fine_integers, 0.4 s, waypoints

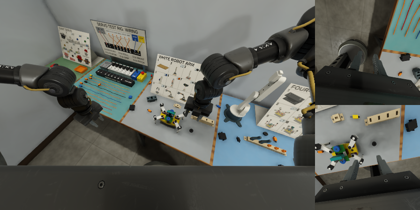R 391 -184 983, 0 0 -100, -41 -91 0, 53. L 378 325 945, -1 0 -100, 88 -47 0, 32. Base. Head 0 55. Camera 122 0 1472, 57 0 -82, 0 -100 0
39121,-18360,98275,-30700,6602,11,5286,37768,32523,94536,26949,16138,-114,3236,0,0,0,14,9590

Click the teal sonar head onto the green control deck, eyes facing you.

done
